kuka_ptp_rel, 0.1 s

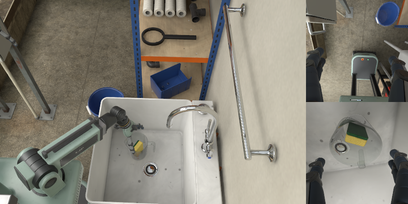R joints 41 79 9 -18 -69 -25, 352 -530 178, -6 -33 -94, 98 -19 0, 126, tips 0 -75 145, 12 74 146, -12 74 146. L joints 0 115 276 0 -115 90, 683 170 536, 0 0 -100, 0 -100 0, 126, tips 0 75 145, 12 -74 147, -12 -74 147. Torso joints 531. Camera -366 -646 1608, 56 2 -83, 4 -100 0

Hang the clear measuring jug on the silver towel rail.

R: PTP_REL {A1 0.79, A2 0.21, A3 -0.5, A4 1.65, A5 0.14, A6 -3.24}
